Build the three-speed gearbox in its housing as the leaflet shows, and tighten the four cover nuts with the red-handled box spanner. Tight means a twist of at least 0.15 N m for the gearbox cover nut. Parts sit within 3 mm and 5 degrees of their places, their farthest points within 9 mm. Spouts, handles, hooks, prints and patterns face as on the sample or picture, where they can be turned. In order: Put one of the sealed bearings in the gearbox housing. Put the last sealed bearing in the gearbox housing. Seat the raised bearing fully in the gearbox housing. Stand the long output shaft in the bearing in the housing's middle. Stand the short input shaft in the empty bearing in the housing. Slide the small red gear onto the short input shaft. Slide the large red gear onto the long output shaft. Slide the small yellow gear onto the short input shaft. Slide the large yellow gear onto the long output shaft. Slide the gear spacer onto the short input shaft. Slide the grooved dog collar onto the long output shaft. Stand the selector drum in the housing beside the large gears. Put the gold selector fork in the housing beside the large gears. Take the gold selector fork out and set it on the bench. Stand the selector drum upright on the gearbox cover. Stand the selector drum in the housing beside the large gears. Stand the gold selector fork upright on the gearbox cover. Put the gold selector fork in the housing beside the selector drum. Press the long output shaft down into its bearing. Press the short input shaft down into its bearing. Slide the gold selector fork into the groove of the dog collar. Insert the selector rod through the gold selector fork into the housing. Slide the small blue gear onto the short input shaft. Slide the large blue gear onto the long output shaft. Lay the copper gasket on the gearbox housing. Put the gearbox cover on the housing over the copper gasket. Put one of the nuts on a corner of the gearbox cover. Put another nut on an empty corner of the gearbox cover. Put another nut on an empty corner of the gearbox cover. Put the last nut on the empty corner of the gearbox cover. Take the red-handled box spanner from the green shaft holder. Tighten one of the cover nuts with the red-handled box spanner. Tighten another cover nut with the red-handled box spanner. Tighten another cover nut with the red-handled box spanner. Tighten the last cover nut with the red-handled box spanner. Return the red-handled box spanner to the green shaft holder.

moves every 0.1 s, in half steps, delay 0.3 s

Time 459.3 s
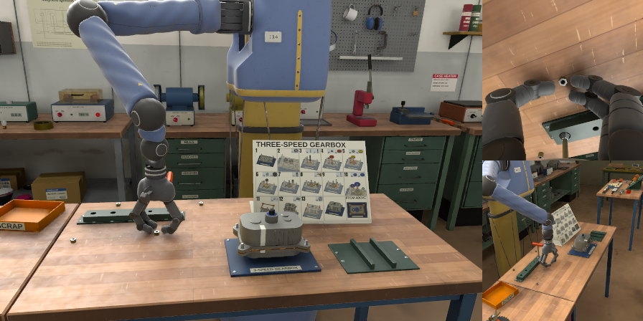C518 R443636489500600500403500526022t500477659i515522660m485522660e381483550

R501496502
hold
hold
hold
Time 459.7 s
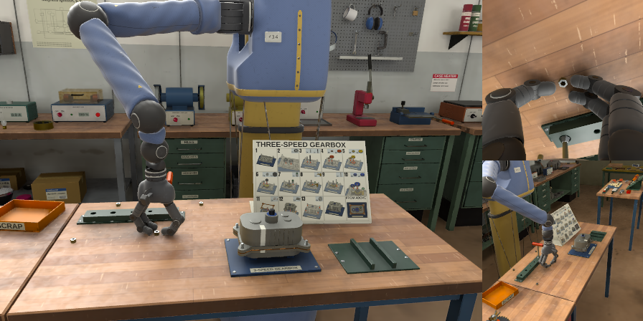C518 R443637489500600500403500526022t500477658i515522660m485521660e381484550

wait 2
Rt500505500i500496500m500495500
hold
Ri500496500m500495500
Rt500503500i500495500m500495500
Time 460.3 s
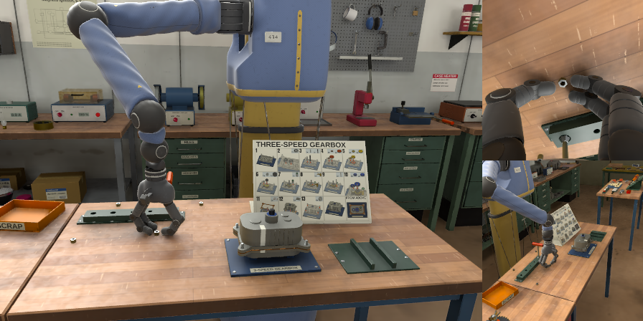C518 R443637489500600500403500526022t500477659i515522660m485521660e381484550

Rt500503500m500495500
R501498502t500503500i500496500m500495500
Rt500503500i500495500m500495500
Rt500504500m500495500
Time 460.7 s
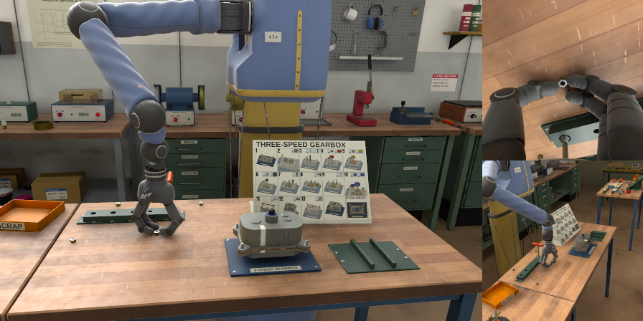C518 R443637489500600500403500526011t500483659i515516660m485515660e381484550

Rt500499500i500501500m500495500
Rt500501499i500499499m500500499
Rt500501498i500498498m500501499
R502498503t500503499i500496499m500500499
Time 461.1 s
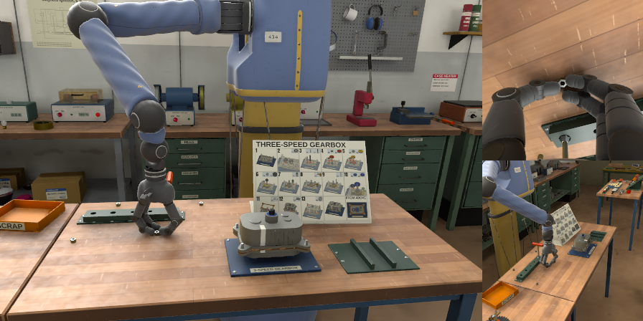C518 R443637489500600500403500526004t500485659i515514661m485509660e381484550

hold
hold
hold
R501486502
R507474500500498500500
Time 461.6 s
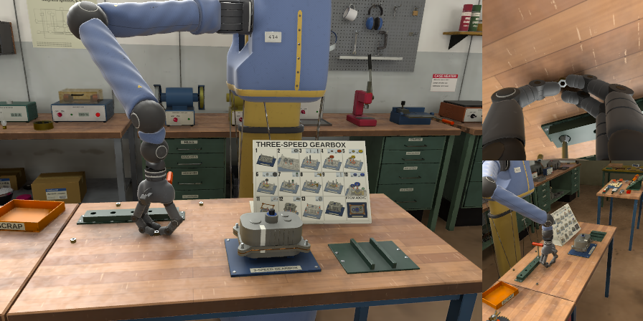C518 R443637489500600500403500526004t500485659i515514660m485508659e381484550

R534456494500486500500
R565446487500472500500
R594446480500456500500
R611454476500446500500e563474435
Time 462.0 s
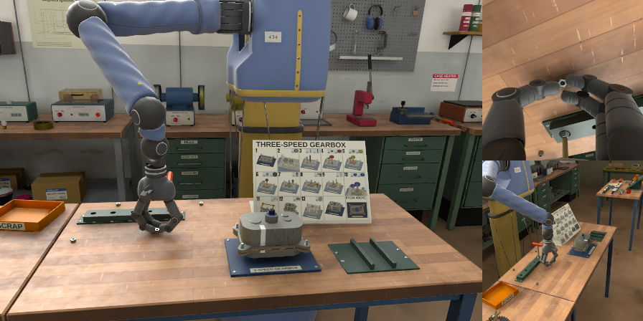C518 R444634489500600500403500524003t500485659i515514661m485508659e381483550

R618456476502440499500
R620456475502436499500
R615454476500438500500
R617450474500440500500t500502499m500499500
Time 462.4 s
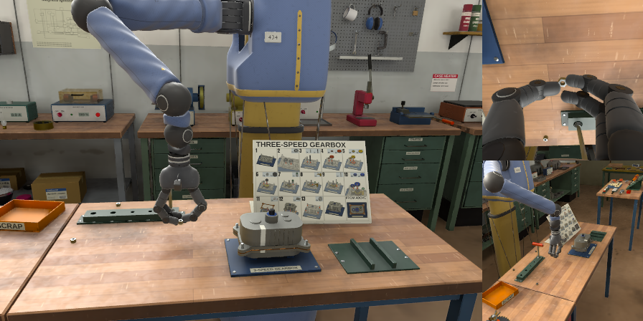C518 R464624484500600500401500490003t500485659i515514661m485508659e389478541

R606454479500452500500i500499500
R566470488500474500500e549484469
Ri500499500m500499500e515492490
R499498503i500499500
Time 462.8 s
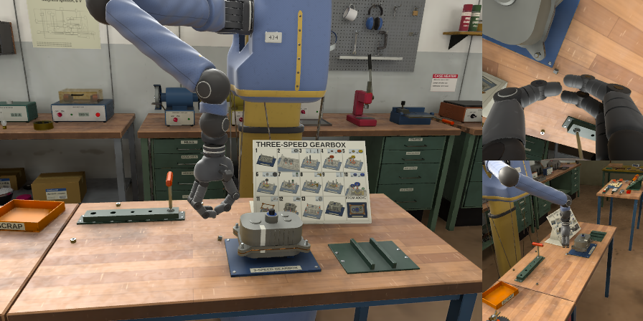C518 R489614478500600500415500447000t500488657i515510659m485508659e406472527

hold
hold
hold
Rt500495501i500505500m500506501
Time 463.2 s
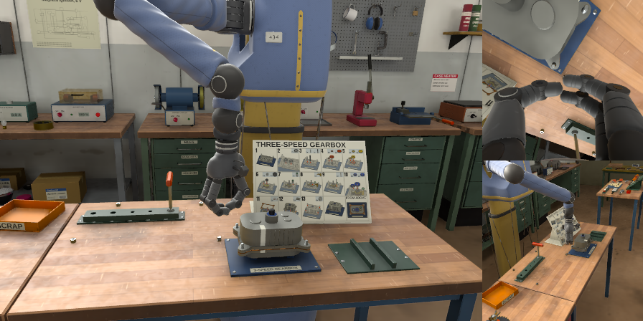C518 R494612477500600500419500441000t500489657i515509659m485507659e412469523

Rt500488502i500513501m500515501
Rt500484503i500516501m500519501
Rt500488502i500513501
Rt500493500i500507500
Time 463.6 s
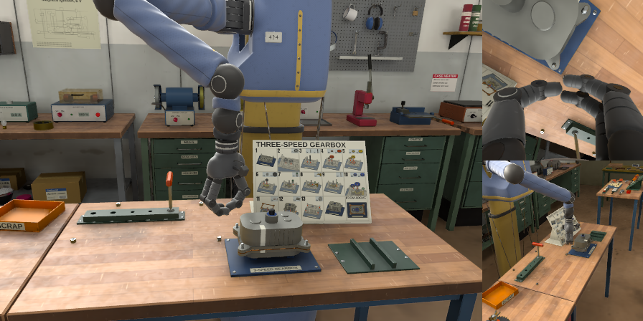C518 R494612477501600500419501442002t500486658i515511659m485509659e413469523

Rt500498499
hold
hold
hold
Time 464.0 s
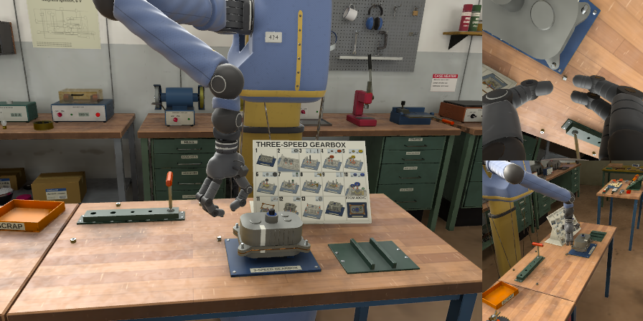C518 R494612477501600500419501442032t500472659i515526660m485526660e412469523

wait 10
R493524514500508500500
R484552527500518500500
R478572536498526501500
R478576536498528501500
R486560526500518500500
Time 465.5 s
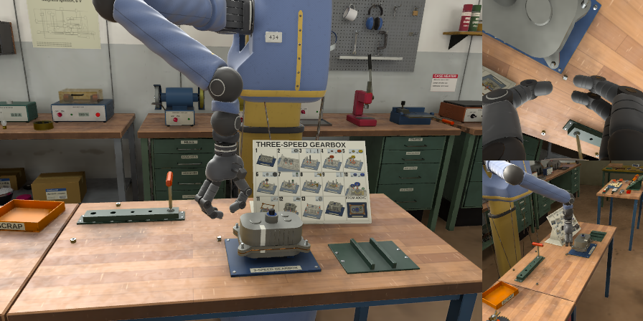C518 R493616479500600501416501445032t500472659i515526660m485526660e412470523

R495532510
hold
R503498501498500501500
hold
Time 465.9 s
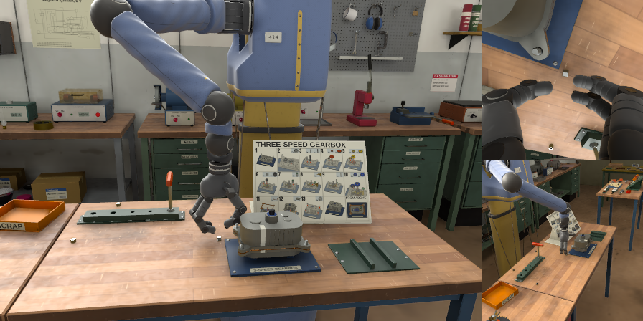C518 R489630484500600501409500459032t500472659i515526660m485526660e409481525

hold
R501498502
hold
hold
hold
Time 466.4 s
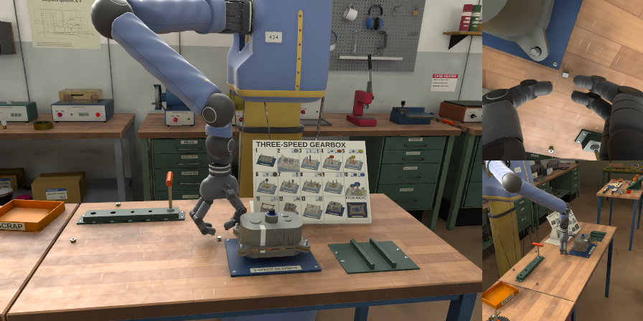C518 R489631484500600500409500459032t500472659i515526660m485526660e409482525

R530498509500508500500
R550500515500516500500
R533502510500518500500
R501504502500514500500
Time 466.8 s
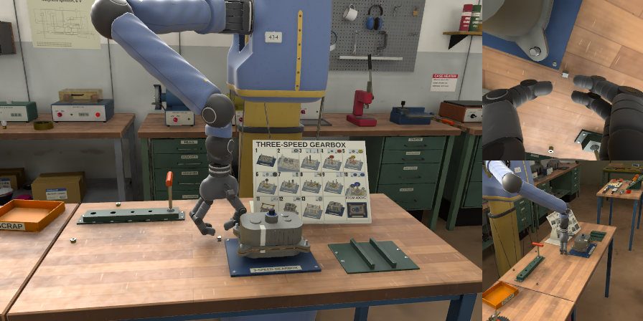C518 R489631484500600500409500460032t500472659i515526660m485526660e409482525

R488502500500508500500e497502502
R494500502
hold
hold
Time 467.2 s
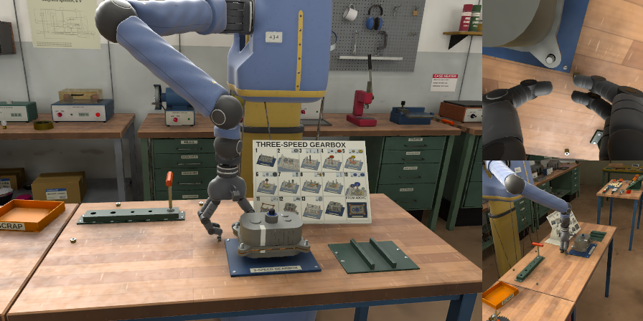C518 R494632485500600500405500470032t500472659i515526660m485526660e412484524

hold
R501500502
hold
R499502503
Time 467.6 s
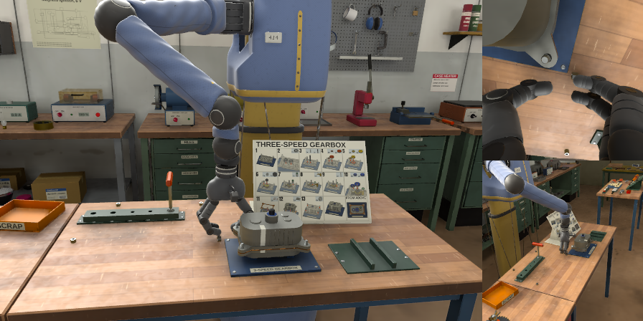C518 R493632485500600500404500471032t500472659i515526660m485526660e412484524

R501502502
hold
R504500502
R502500503
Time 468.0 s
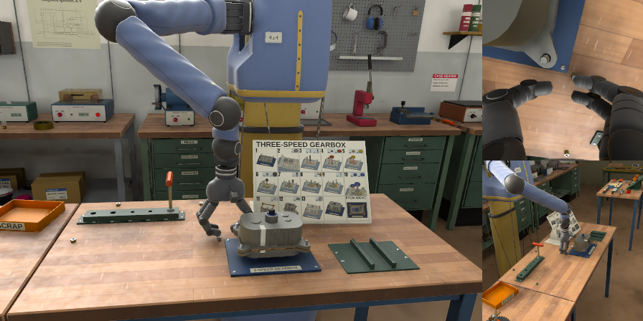C518 R493633485500600500404500471032t500472659i515526660m485526660e412484524

R501500502
R501500502
R501500502
R502500503
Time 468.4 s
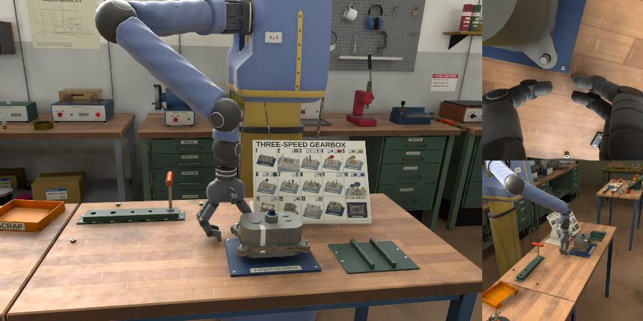C518 R493634485500600500404500471032t500472659i515526660m485526660e413485524

hold
R501496502i500501501
R501496502
hold
hold
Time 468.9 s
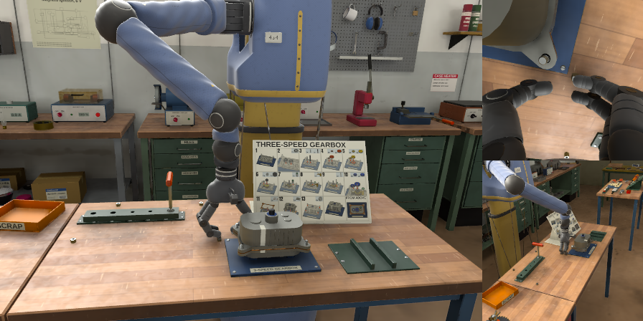C518 R493634485500600500404500471032t500472659i515526659m485526660e413485524

Ri500501501
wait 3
R501500502
hold
R498500501
R494500499
R492500498
R490498499i500502502
R491498501i500503502
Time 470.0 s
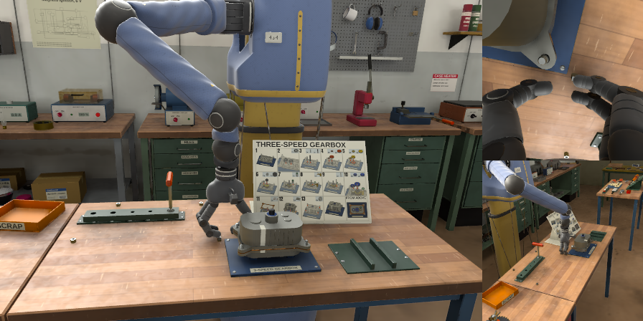C518 R493634485500600500404500471032t500472659i515526660m485526660e412485524

R493498500
R496498500
R496492500
R496486500i500499499
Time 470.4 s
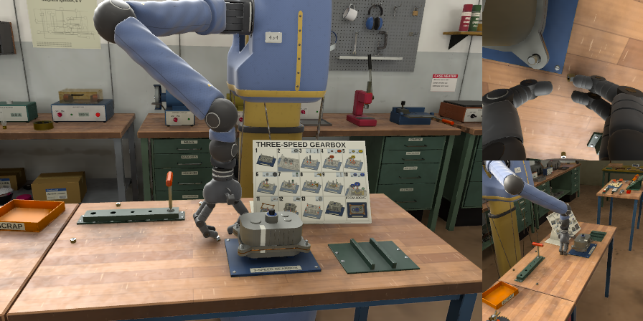C518 R491634485500600500404500471032t500472659i515526660m485526660e411485525

R493482500
R490482499
R490486499
R492492498
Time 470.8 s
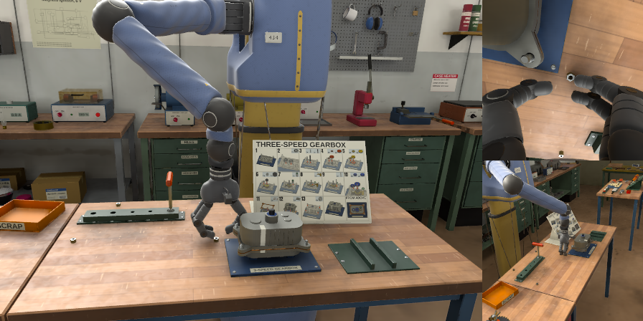C518 R489633484500600500404500471033t500472659i515528661m485526660e410484525

hold
hold
hold
hold
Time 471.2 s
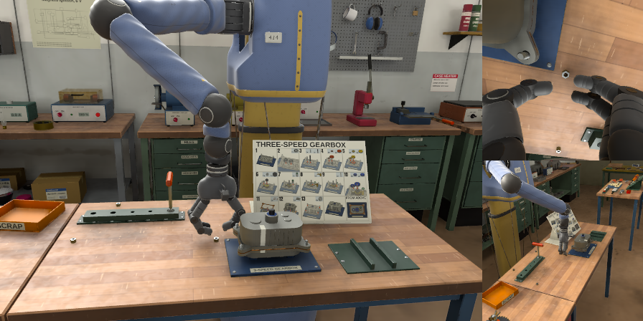C518 R487631484500600500404500470032t500472659i515527660m485526660e408483526

hold
R500494500500484500500t500505500i500495500m500495500
R501494497500464500500
R500494493500444500500t500500499i500499500m500499500
R500496493500430500500t500501499i500499499m500499499
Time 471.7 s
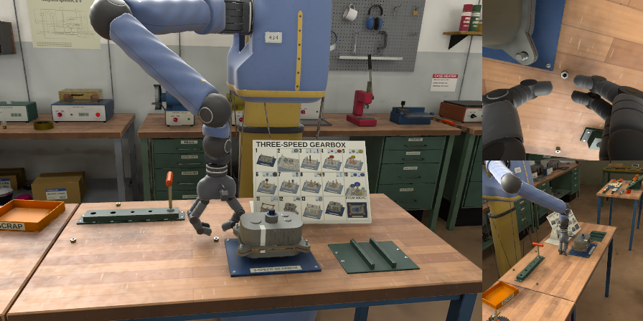C518 R487631483500600500404500471032t500472659i515527660m485526660e408483526

R497500495501434502500t500501500i500498500m500499500e517482489
R500502496500450500500t500501500i500498500m500498500
R501504497500472500500t500501499i500497499m500497499
R499510503500490500500t500501500i500499500m500499500
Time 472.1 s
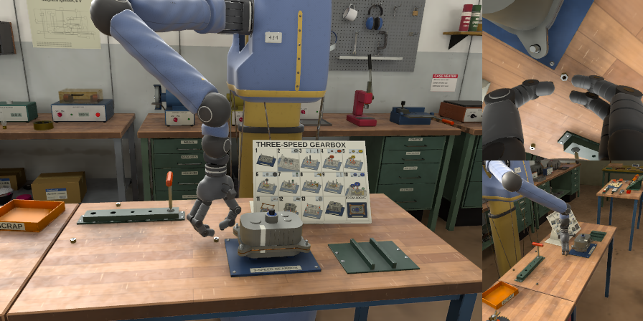C518 R486630482500600500423500436026t500475658i515524660m485523660e409479525

Rt500502499i500498499m500499499
R501500502t500500501i500500501m500501501
Rt500500501
hold
